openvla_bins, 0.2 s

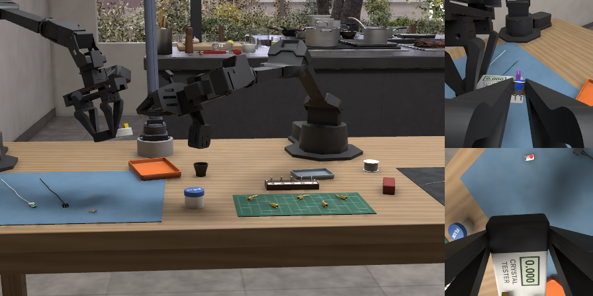R -244 -30 1291, 26 97 4, -83 20 52, 41. L -168 -78 1305, -82 26 51, 50 -10 86, 10. Camera 413, 0 -97 -23

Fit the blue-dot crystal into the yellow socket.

128 128 128 128 128 128 142 113 130 133 131 130 129 28
